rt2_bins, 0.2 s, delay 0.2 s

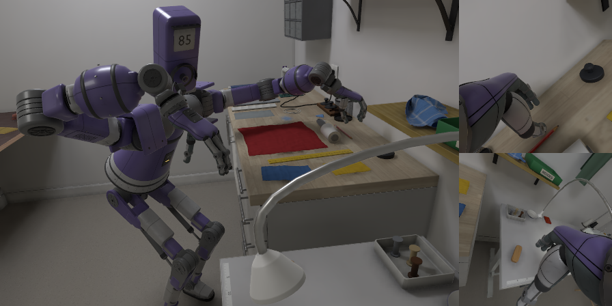R 456 -303 1044, 0 0 -100, 100 0 0, 96, tips 15 -12 123, 21 106 124, 4 106 125, -13 107 122. L 668 391 952, 13 6 -99, -91 -38 -14, 36, tips 15 -21 124, 21 -72 125, 4 -72 125, -13 -73 122. Base. Camera 872 -857 1368, -49 78 -40, 86 50 -8

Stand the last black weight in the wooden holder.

0 128 128 128 128 128 128 0 128 128 128 128 128 128 128 128 128 128 128 128 155 102 128 129 127 117 159 128 128 128 128 128 128 128 128 128 128 128 128 128 128 128
